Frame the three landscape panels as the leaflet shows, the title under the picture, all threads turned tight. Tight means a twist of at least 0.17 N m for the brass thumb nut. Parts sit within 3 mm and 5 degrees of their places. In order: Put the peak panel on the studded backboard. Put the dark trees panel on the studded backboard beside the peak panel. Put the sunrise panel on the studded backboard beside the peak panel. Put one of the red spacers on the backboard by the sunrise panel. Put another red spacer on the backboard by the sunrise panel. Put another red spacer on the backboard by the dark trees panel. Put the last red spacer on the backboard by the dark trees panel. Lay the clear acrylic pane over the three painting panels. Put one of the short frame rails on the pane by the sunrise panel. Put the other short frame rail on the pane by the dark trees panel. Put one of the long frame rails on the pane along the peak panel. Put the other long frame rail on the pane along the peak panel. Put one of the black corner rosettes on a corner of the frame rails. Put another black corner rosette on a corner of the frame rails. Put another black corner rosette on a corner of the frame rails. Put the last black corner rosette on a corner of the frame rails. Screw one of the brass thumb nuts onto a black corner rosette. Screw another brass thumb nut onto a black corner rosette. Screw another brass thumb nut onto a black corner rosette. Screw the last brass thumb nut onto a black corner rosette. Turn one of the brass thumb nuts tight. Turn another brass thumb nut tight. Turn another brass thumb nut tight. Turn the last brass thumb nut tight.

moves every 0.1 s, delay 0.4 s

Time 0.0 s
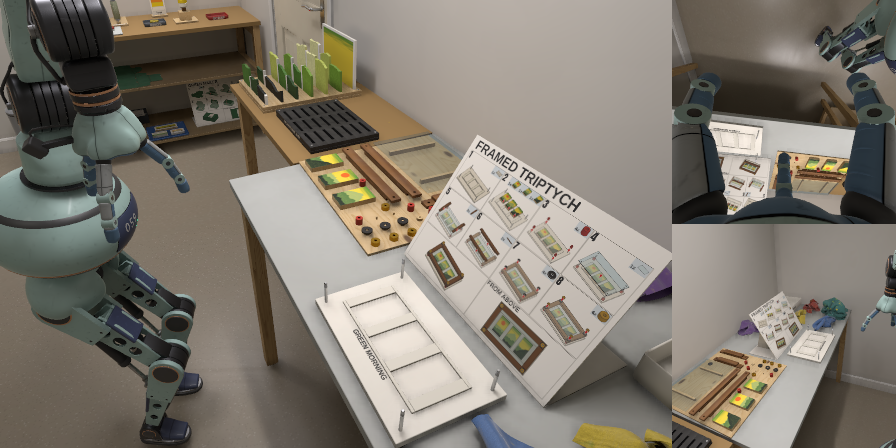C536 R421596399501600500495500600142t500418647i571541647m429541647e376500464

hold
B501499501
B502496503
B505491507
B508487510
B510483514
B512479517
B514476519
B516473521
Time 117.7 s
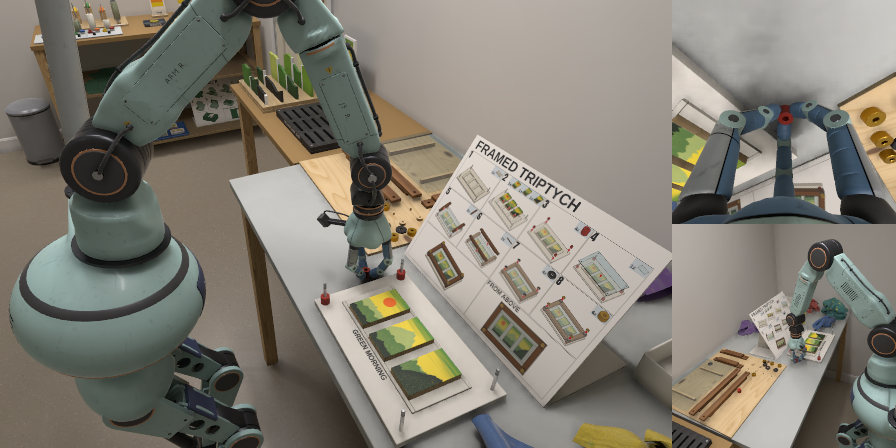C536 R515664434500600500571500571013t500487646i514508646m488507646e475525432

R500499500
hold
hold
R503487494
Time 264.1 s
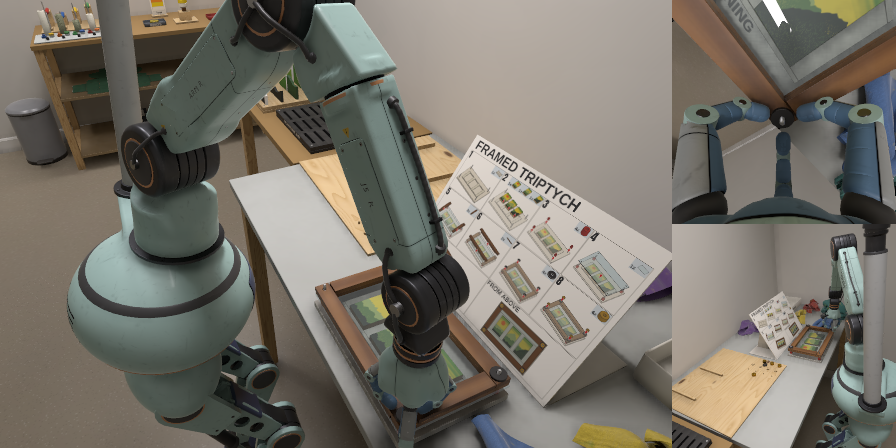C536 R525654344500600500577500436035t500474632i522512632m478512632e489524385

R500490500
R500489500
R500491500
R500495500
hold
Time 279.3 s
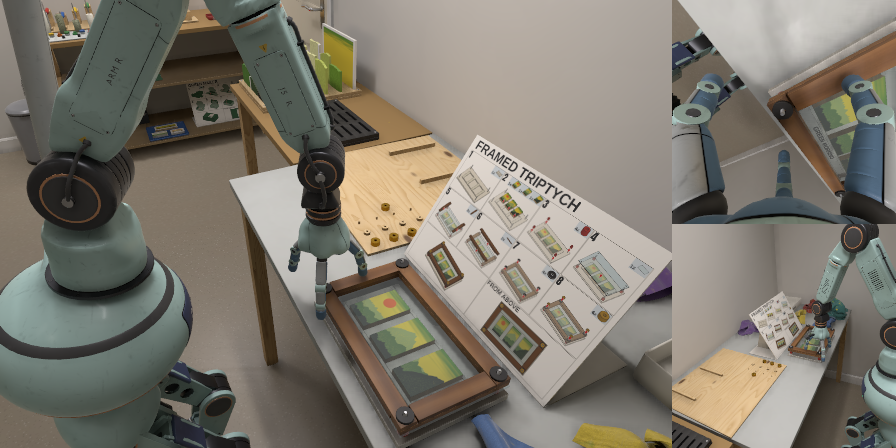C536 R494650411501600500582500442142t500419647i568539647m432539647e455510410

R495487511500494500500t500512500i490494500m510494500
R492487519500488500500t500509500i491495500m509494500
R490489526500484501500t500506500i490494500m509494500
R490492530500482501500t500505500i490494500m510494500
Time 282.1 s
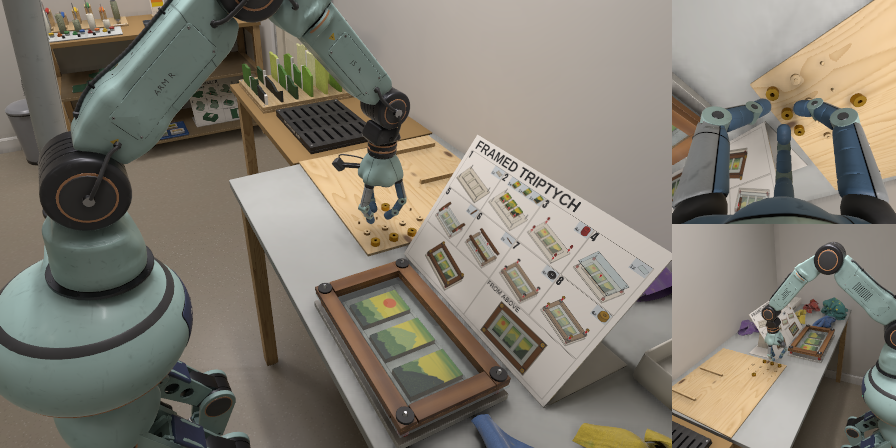C536 R523648464499600500562500579032t500474646i520511646m480511646e467526434

R510509499500493499500
R508510499500493499500
R506510500500495500500
R504509500500498500500
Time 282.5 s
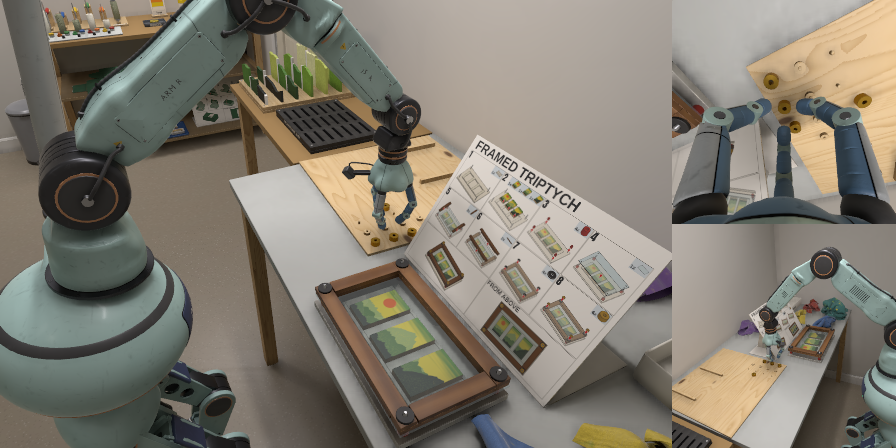C536 R529651464499600500551500586034t500475647i521512647m478512647e471531434

R502506500
hold
hold
hold
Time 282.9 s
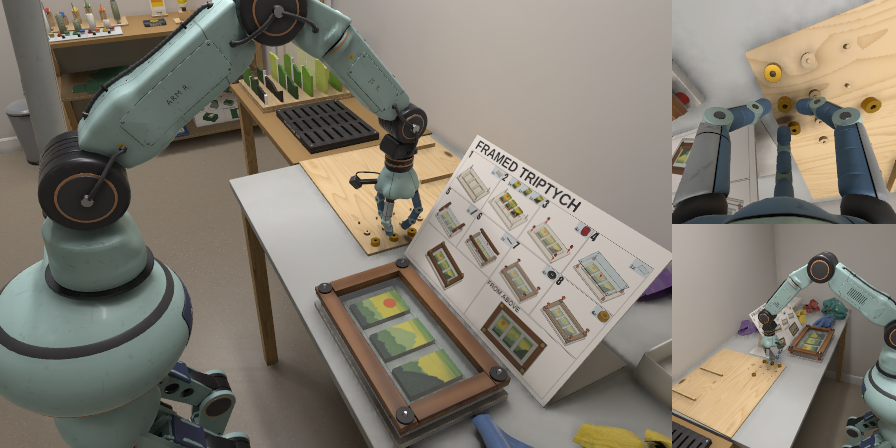C536 R532656464500600500543500590034t500475647i521512647m478512647e474535435

R500505500
R500509500
R500512499
R500512499
R500508500
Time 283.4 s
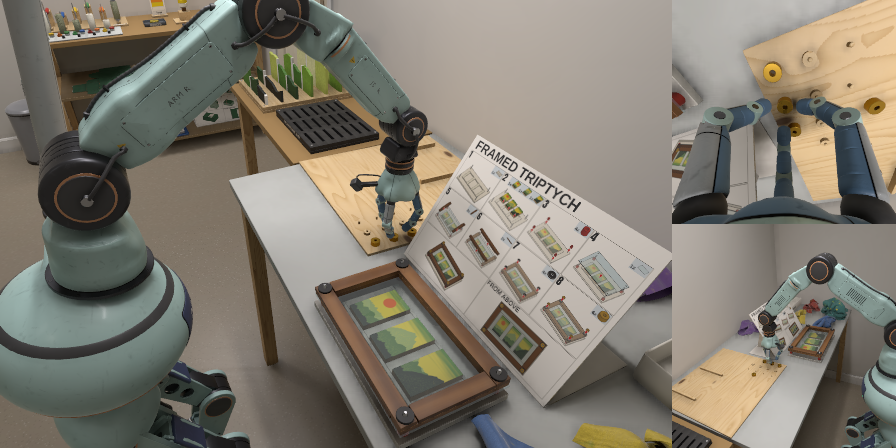C536 R532657464500600500543500590034t500475647i521512647m478512647e475536435

R500505500
hold
hold
hold
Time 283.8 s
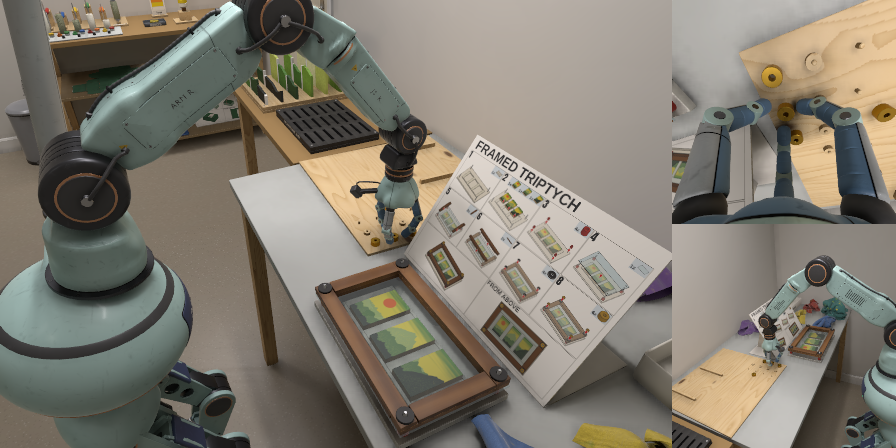C536 R532661464500600500543500590034t500475647i521512647m478512647e476538436

Rt500506500i496498500m505497500
hold
Rt500506500i495497500m505497500
Rt500506500i495497500m505497500
Rt500506500i495497500m505497500
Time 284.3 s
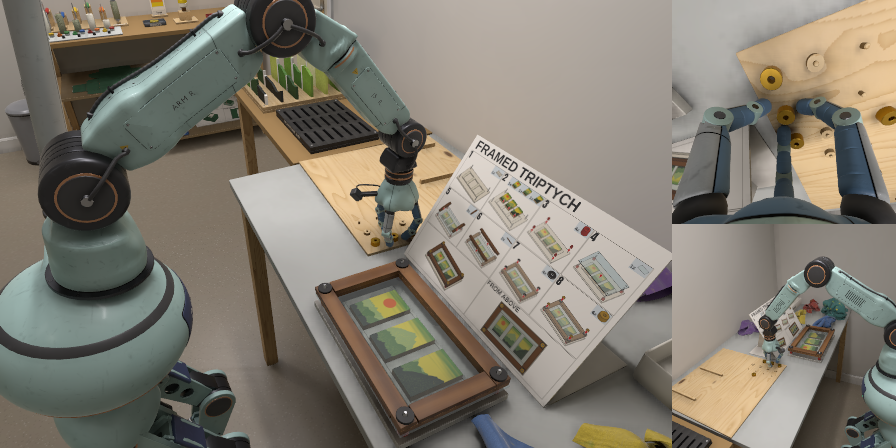C536 R532662464500600500543500590034t500475647i522512647m478512647e477539436

Rt500506500i495497500m505497500
Rt500503498i496498498m504498498
Rt500507496i490494494m510494494
Rt500512493i484491490m516491490
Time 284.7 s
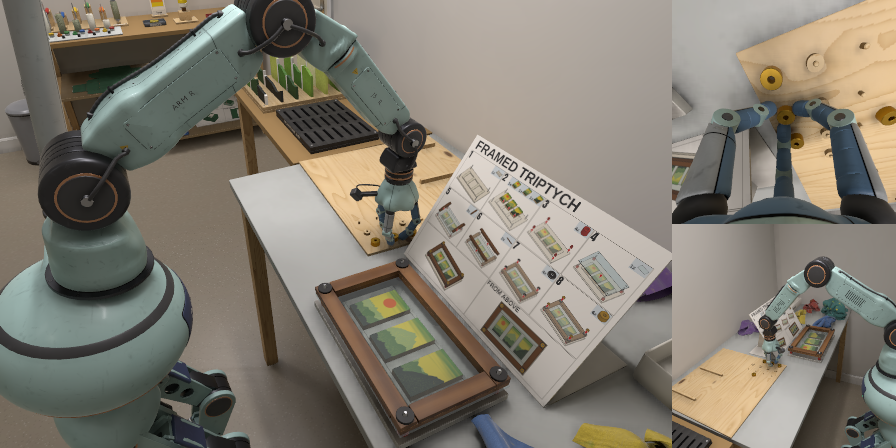C536 R532662464500600500543500590021t500482647i517510647m484509647e477539436

Rt500513493i483491490m517491490
R500497500
R500493500t500512494
R500491500m517491490
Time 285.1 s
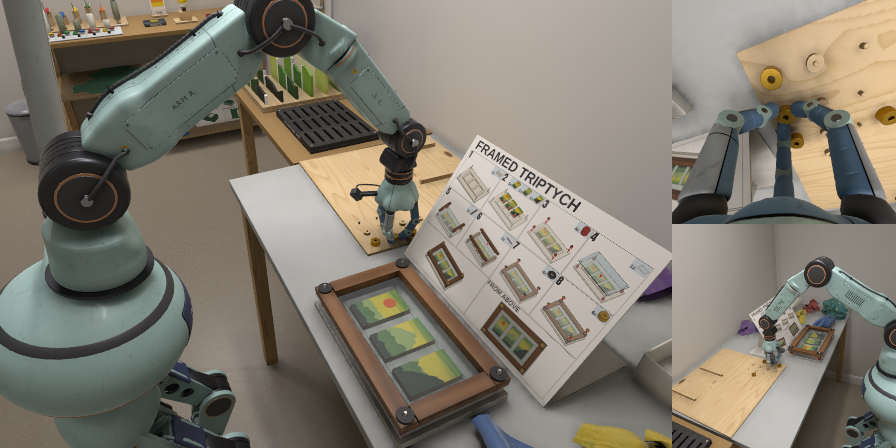C536 R532662463500600500543500590017t500485647i515508647m485508647e477539436

R500492500
R500494501
hold
R501499500
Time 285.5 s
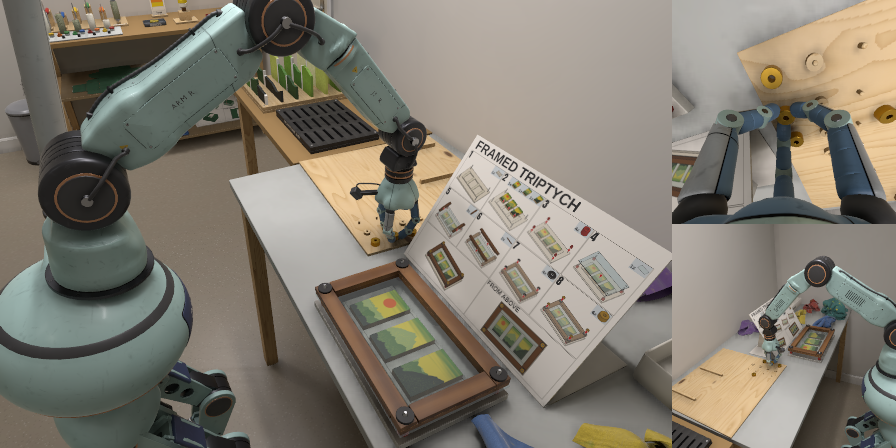C536 R532661464500600500543500590015t500486646i514508646m486508647e476538436

hold
hold
hold
R500488498500488500500
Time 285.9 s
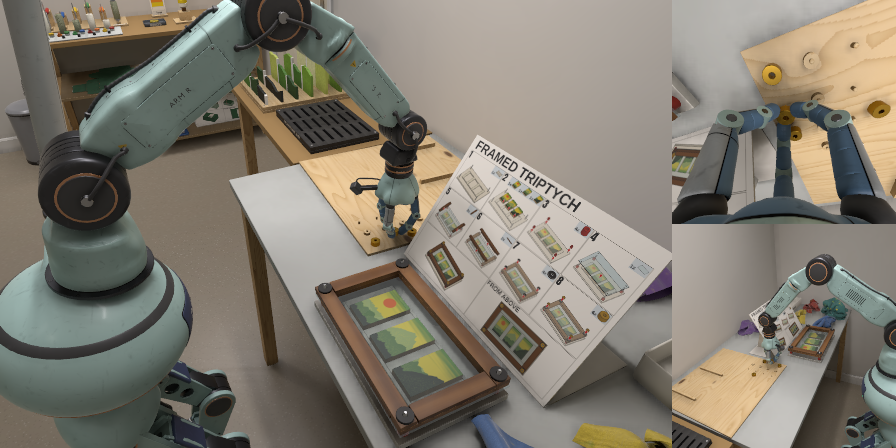C536 R532659464500600500543500590015t500486646i514508646m486508646e475537435

R500477494500476500500
R500474488500467500500
R500476482500460500500
R500480478500457500500
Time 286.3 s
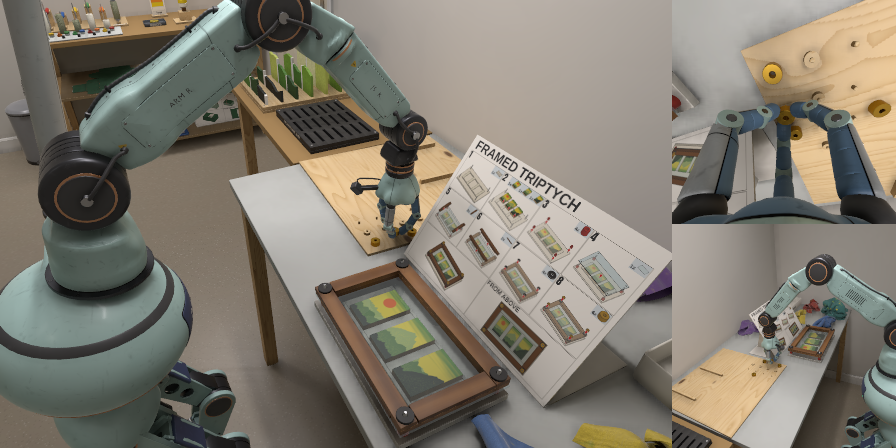C536 R532658463500600500541500591015t500486646i514508646m486508646e475537435

R501484475500456500500
R501487472500456501500
R501490470500456500500
R500493470500456500500
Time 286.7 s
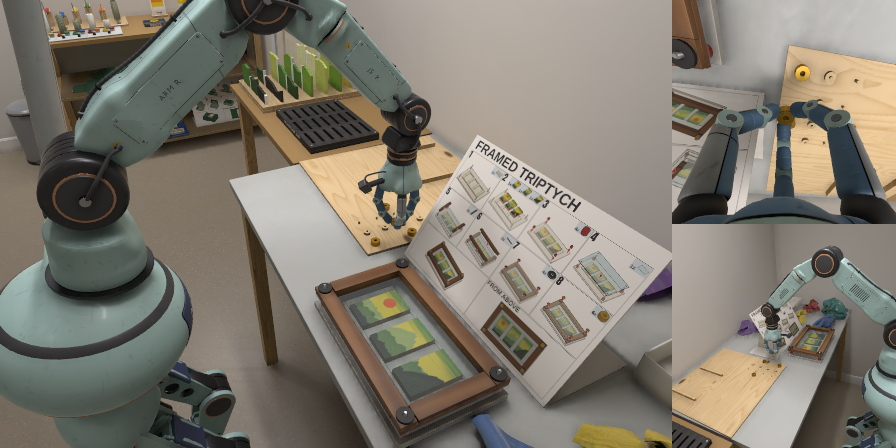C536 R532647457501600500489500599015t500486646i514508646m486508646e472530431

R500495470499456500500
R501497470499456500500
R501499471500459500500
R500502476500470500500m518492490
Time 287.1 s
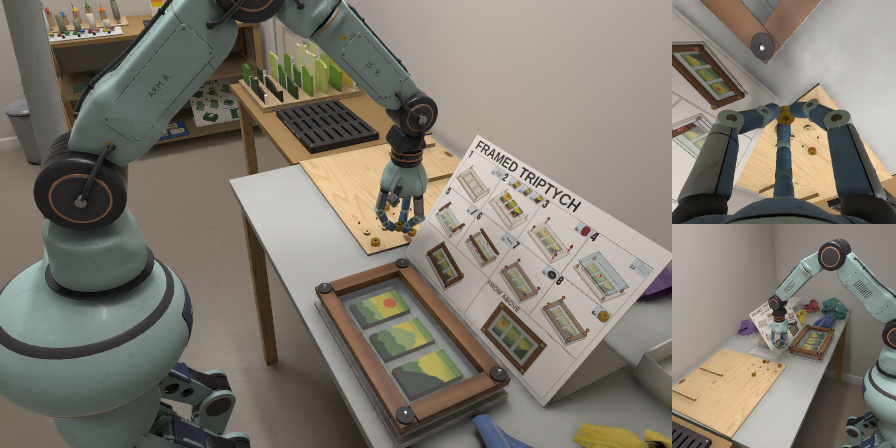C536 R533642445500600501430499571015t500486646i514508646m486508646e469525425

R501504483499482500500
R501503491499491500500
R500502497
hold
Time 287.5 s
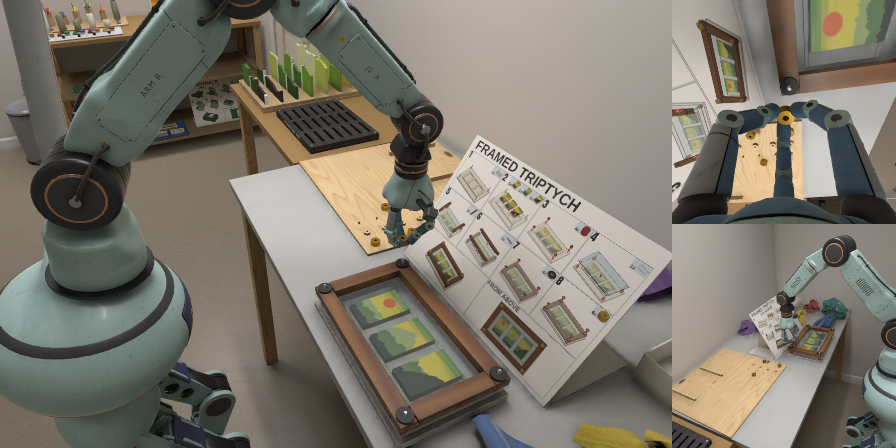C536 R533641432500600501402500517015t500486646i514508646m486508646e469522419

hold
hold
R500506500
R500511499
R500511500
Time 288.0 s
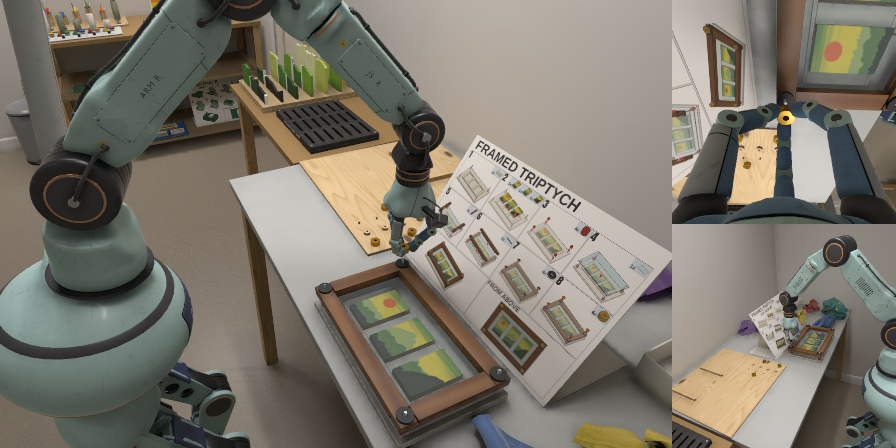C536 R533642429500600500400500506015t500486646i515508646m486508646e469522417

R500509500
R500507500
R500506500
R500504500
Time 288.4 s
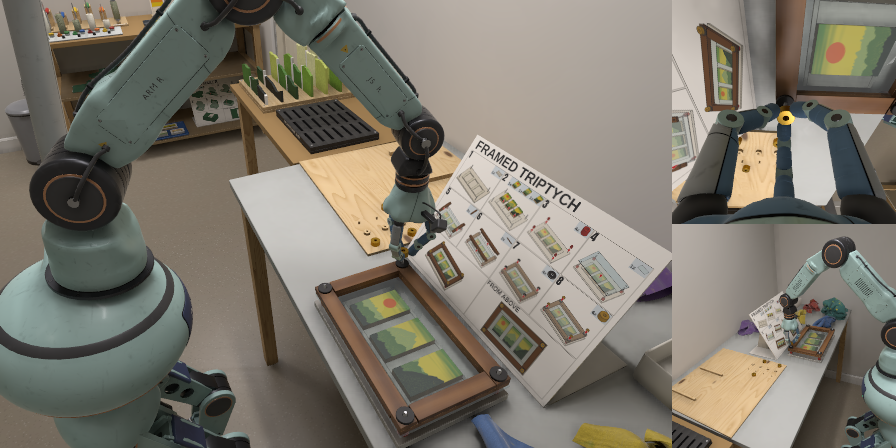C536 R533645428500600500400500506015t500486646i515508646m486508646e470523417

R500503500501504499500
R500501499501524499500
R500501499500544500500t500511495i482493490m517491490
R500501499500553501500
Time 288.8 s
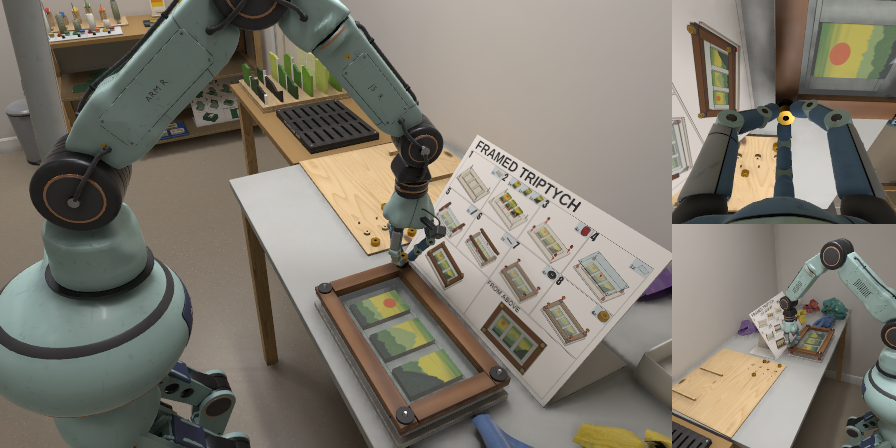C536 R533649429500600500400500506015t500486646i515508646m486508646e472525417

R500501499500554500500
R500501499500556500500i481495491m516489490
R499501499500555500500
R499501500500555500500
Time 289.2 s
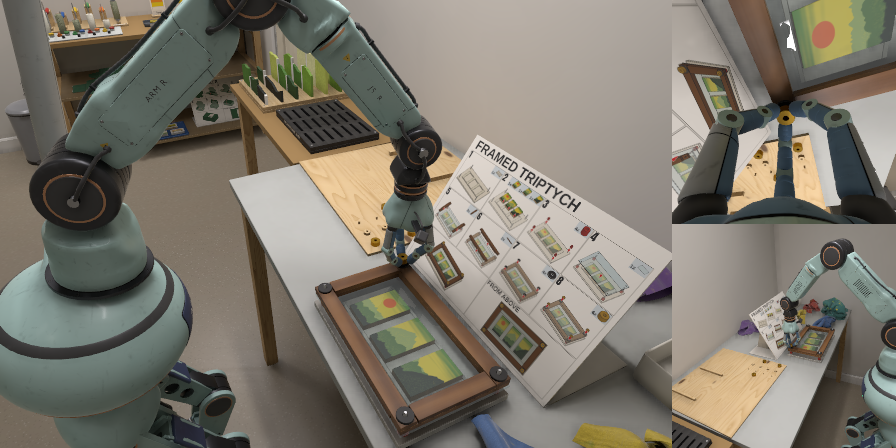C536 R533649428501600501412500548015t500486646i515507646m487509646e472525417

R499501500500555500500
R499501500500554500500
R499501500500554500500
R499501501501555500500
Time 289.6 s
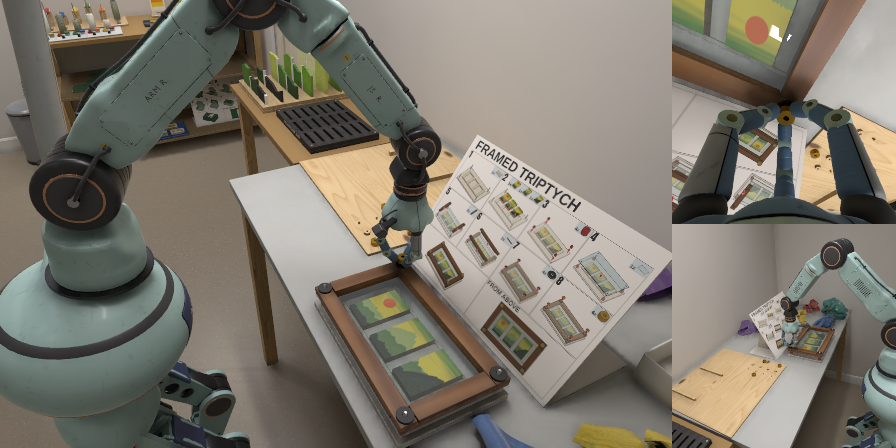C536 R532649428501600500477500597015t500486646i515508646m486509646e472525417

R500501501501555500500
R500501501500556501500
R500501501500555501500
R500501501500555500500
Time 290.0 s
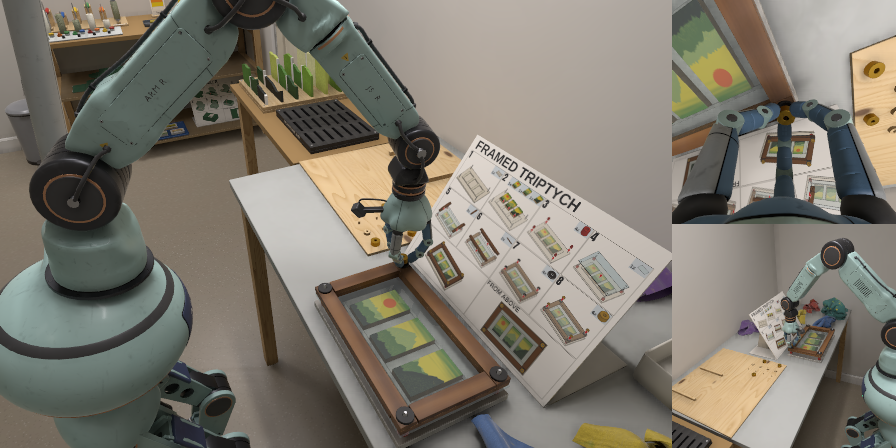C536 R532649428501600500556499583015t500486646i515508646m486509646e472525417

R500501501500554500500
R500501501500554500500i481495491m516489490
R501501501500555500500
R501501501500555500500
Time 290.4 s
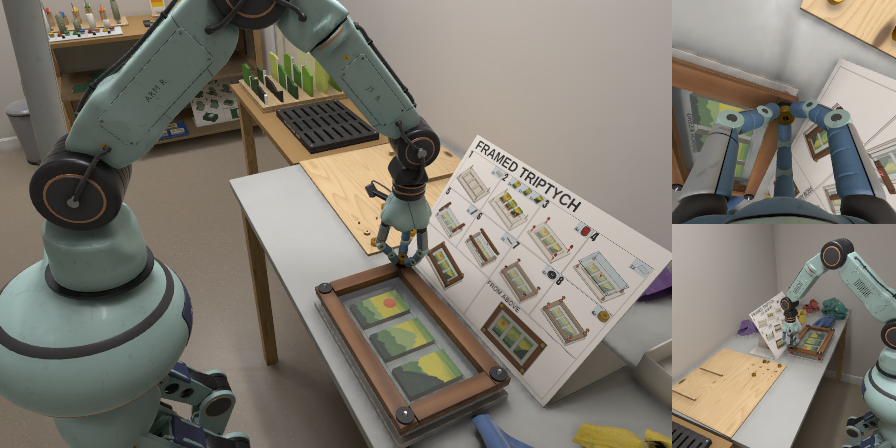C536 R532649428500600500599500513015t500486646i515508646m486508646e472525417

R501501501500555500500
R501501501500555499500
R501500500500555499500i483492491m518492490
R501500500500554500500
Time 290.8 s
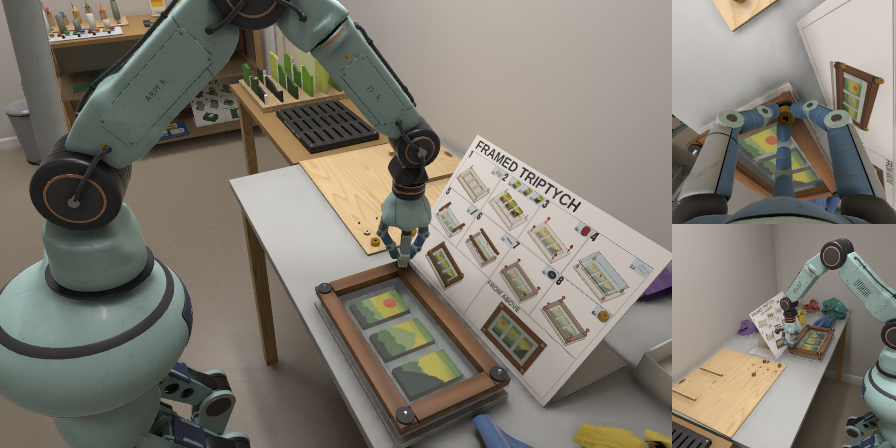C536 R532649429500600500577500436015t500486646i514509646m486507646e472525417

R501501500500554500500
R501501500500555500500i484491491m519494490
R501500500501555500500
R501500500500555500500
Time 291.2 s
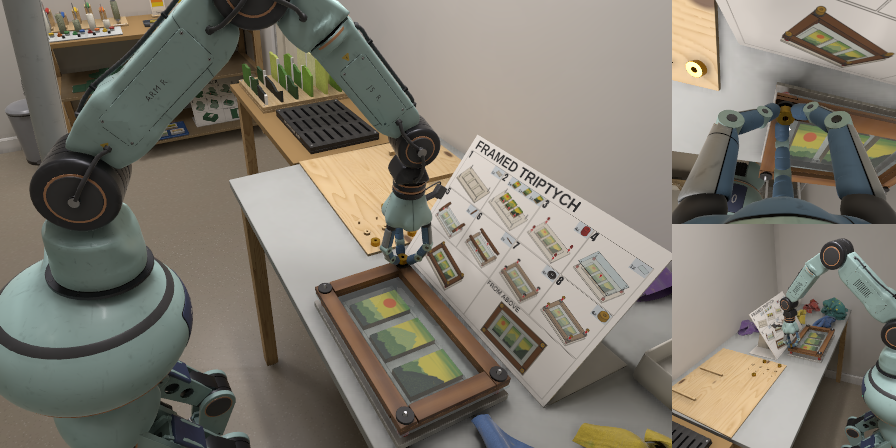C536 R532649429501600500504500400015t500486646i513510646m485506646e472525418

R501501500500551500500
R500501500500532500500
R500500500500511500500
hold
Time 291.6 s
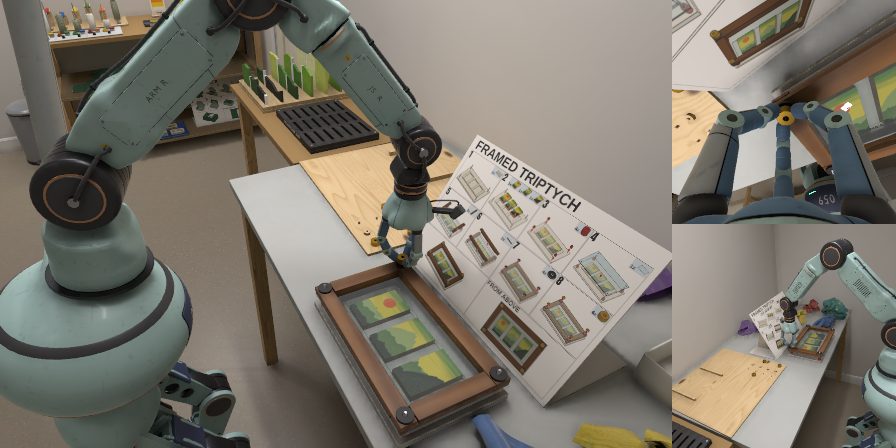C536 R533649429500600501429501429015t500486646i514510646m485507646e472525417

hold
Rt500508496i487493493m514494493
R500501500500499500500t500503499i495498498m505498498
R500501500500498500500t500499500i501501500m499501500
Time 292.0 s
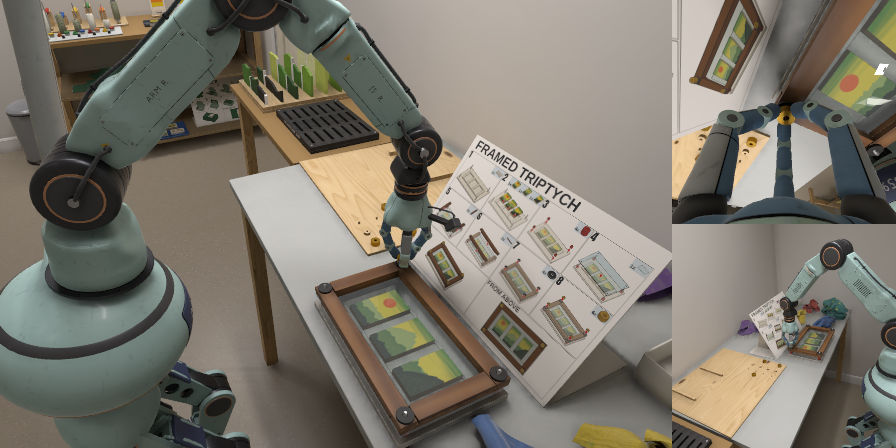C536 R533649429500600501408501462015t500486646i514509646m486508646e472526417

R500501500500495500500t500497500i502502500m497502500
R500501500500478500500t500495500i504502500m496502500
R499500500500458500500t500493500i505502500m496502500
R499500501500449500500t500495500i502500500m498501500
R499500501500447500500
R499500500500445500500
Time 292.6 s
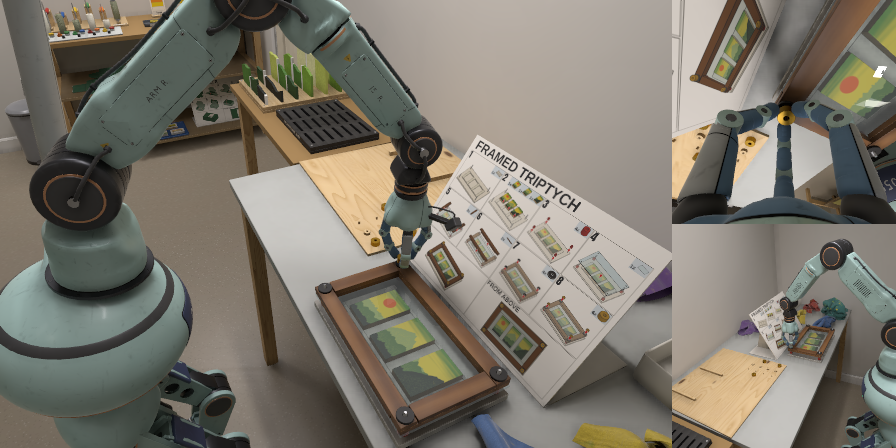C536 R533649429500600501409501458019t500485646i516510647m484509647e472526417

R499500500500444500500
R499500500500445500500
R500499500500446500500
R500499499500445500500
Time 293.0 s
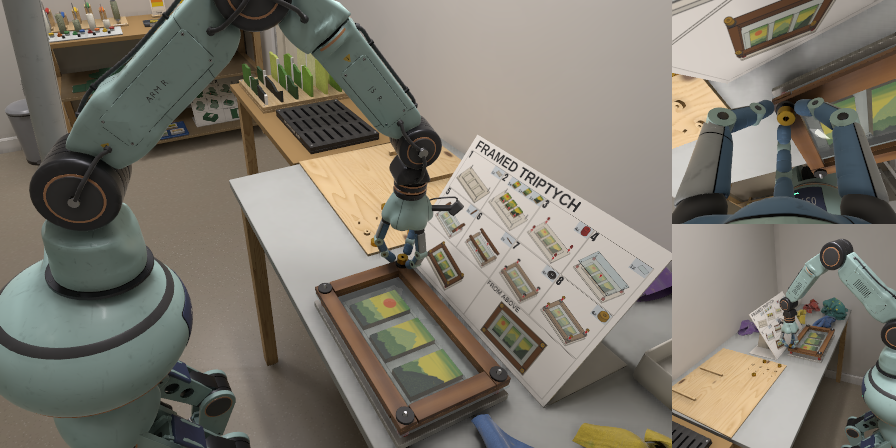C536 R532649429500600500458500409028t500478646i519511647m481511647e472526418

R499500499500445500500
R499501499500446500500
R500500499500446500500
R500500499500446500500
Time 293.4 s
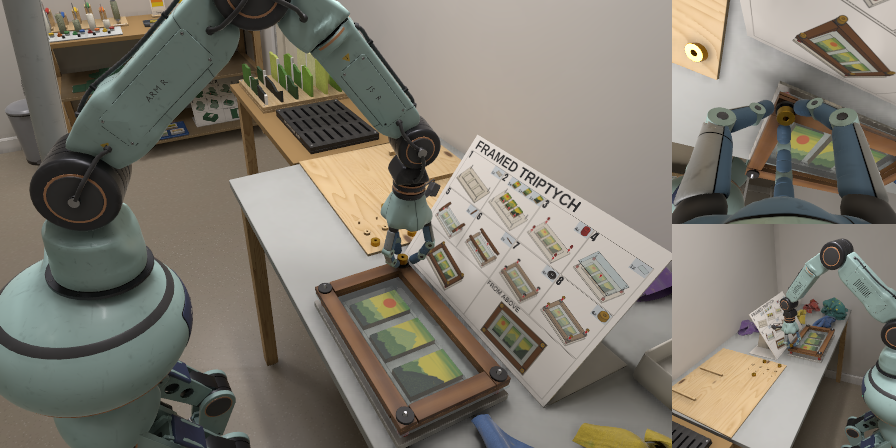C536 R532649429500600500540500408028t500478646i519511647m481511647e472525418

R500500499500446500500
R500500499500445500500
R500500499500445500500
R500500499500445500500
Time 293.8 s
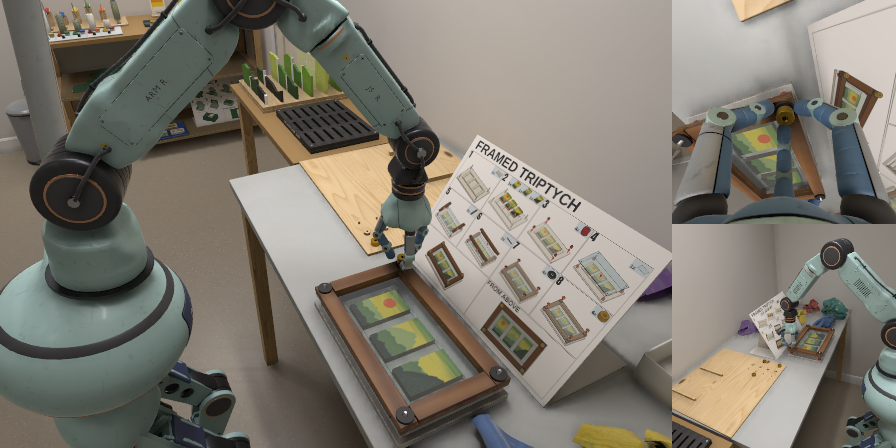C536 R532649429501600500595500468028t500478646i519511647m481511647e472525417

R501500500500445500500
R501500500499445500500
R501500500499445500500
R501500500500446500500
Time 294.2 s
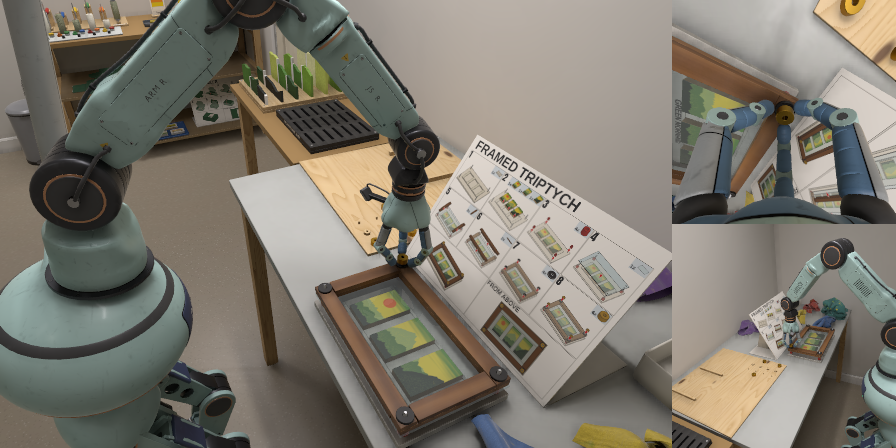C536 R532649428501600501588499548028t500478646i519511647m481511647e472525417

R501500500500446500500
R501500500500445500500
R501500500500445500500
R501500500500445500500
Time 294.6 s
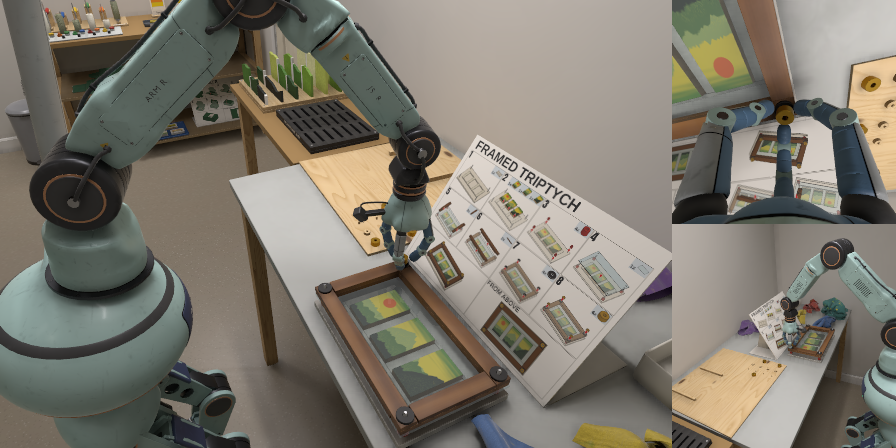C536 R532649428500600500523500597028t500478646i519511647m481511647e472525417

R500500501500446500500
R500500501500445500500
R500500501500449499500
R500500500500469499500
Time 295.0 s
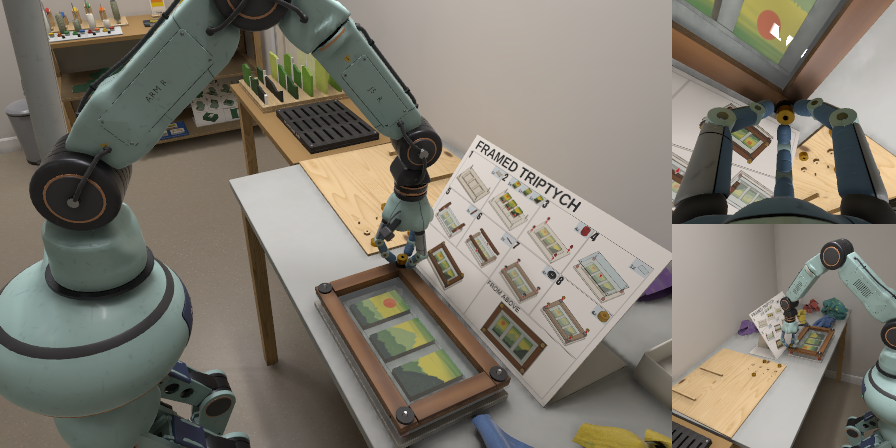C536 R533649428500600501443500582028t500478646i519511647m481511647e472525417

R500500500500489500500
hold
R500500500500500500500
Rt500504500i496497500m504497500
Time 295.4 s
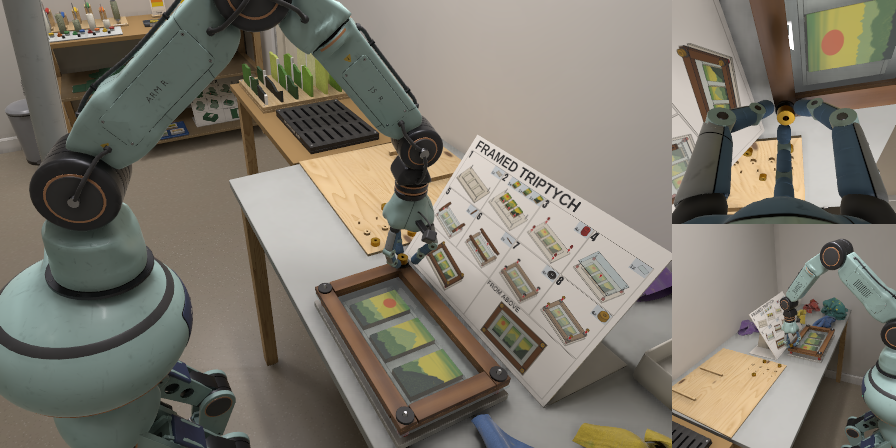C536 R533649429500600501401500516028t500478646i519511647m481511647e472525417

R500500500500501500500
R500500500500502500500t500504500i496497500m505497500
Rt500504500i499500500m502499500
Rt500504500m500500499
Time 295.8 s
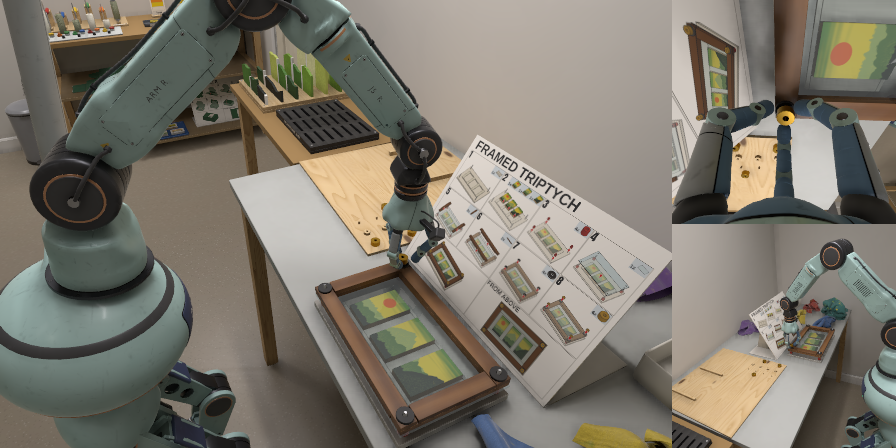C536 R533649429500600501400500506028t500478646i519511647m481511647e472525417

Rt500504500m500500499
R500500500500504500500t500501500i497499499m503499499
R500500500500522500500t500504498i491495496m510495496
R500500499500542500500t500509495i485491492m516491492
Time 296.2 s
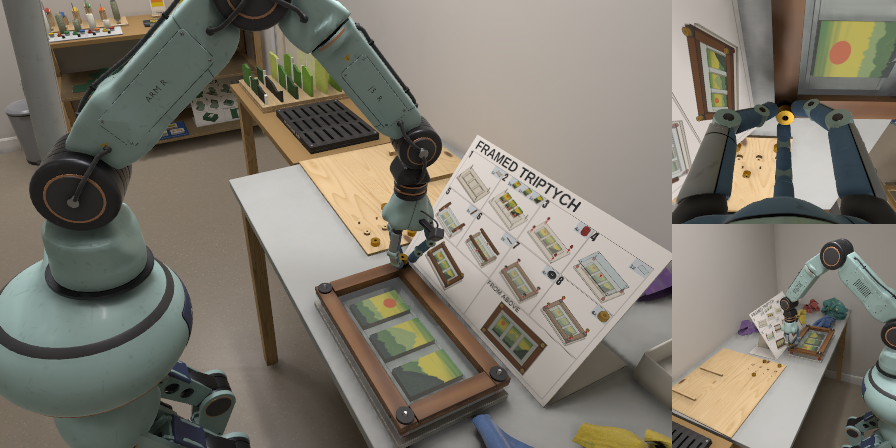C536 R533649429500600501400500508020t500484646i517509647m484509647e472525417

R500500499500551500500t500512494i482490490m517490491
R499500499500554500500i482491490
R499500499500554500500t500511494i482492490m515490491
R499500499500554500500
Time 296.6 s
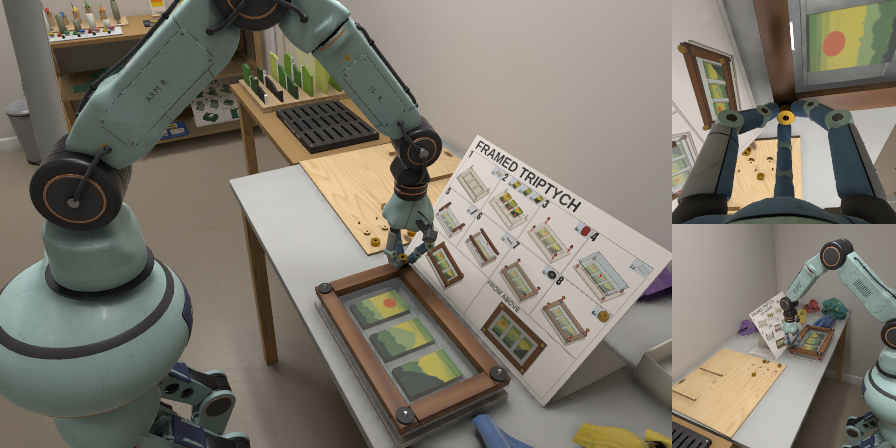C536 R533649429501600501405500531017t500485646i516508647m486509646e472525417

R499500499500555500500
R499499500501556500500
R499499500501555500500
R499500500500555500500
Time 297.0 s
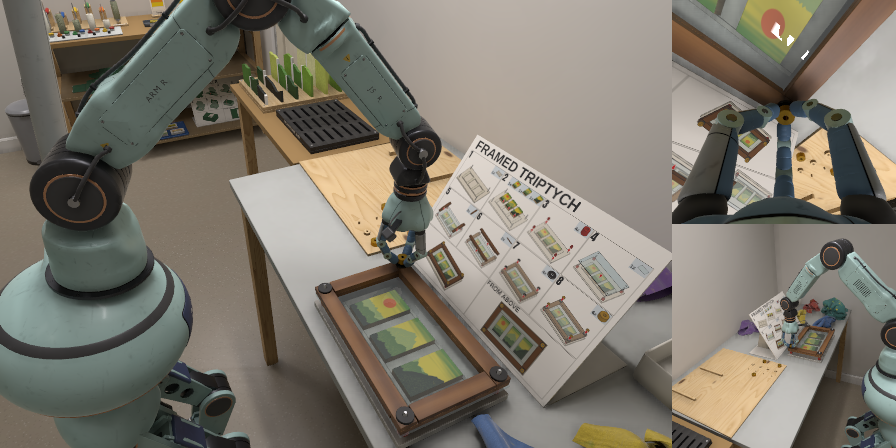C536 R533649428501600500457500590015t500486646i515508646m486508646e472525417

R499500501500555501500
R499499501500555501500
R499499501500555500500
R499500501500555499500
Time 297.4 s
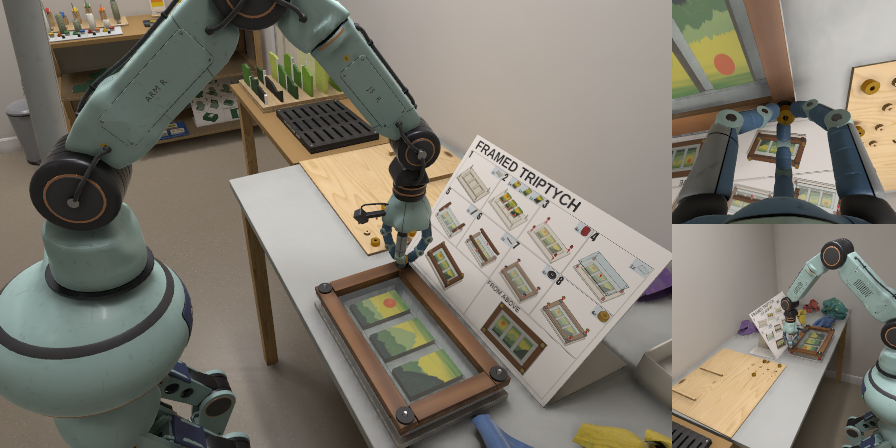C536 R532649428501600501539499592015t500486646i515508646m486507646e472525417

R499500501500555500500
R500499501501555500500
R500500501501555500500
R500500501500555500500
